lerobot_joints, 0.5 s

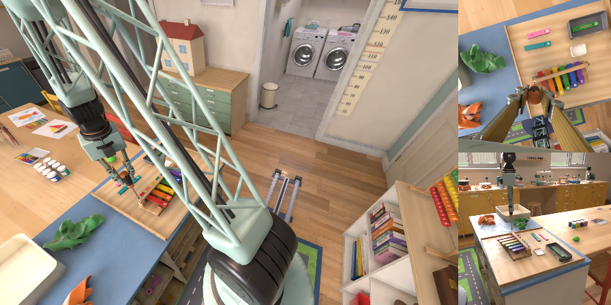R joints 10 33 123 0 25 -167, 646 -113 1019, 0 0 -100, -40 -92 0, 32. Torso joints 214. Camera 17 136 1648, 32 -65 -69, -90 -44 0
{"j1.pos": 10.4, "j2.pos": 32.5, "j3.pos": 122.7, "j4.pos": 0.0, "j5.pos": 24.6, "j6.pos": -166.7, "grip.pos": 18, "t1.pos": 214.1}

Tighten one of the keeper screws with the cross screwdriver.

{"j1.pos": 10.5, "j2.pos": 33.4, "j3.pos": 123.1, "j4.pos": 0.0, "j5.pos": 23.4, "j6.pos": -154.0, "grip.pos": 0, "t1.pos": 214.0}
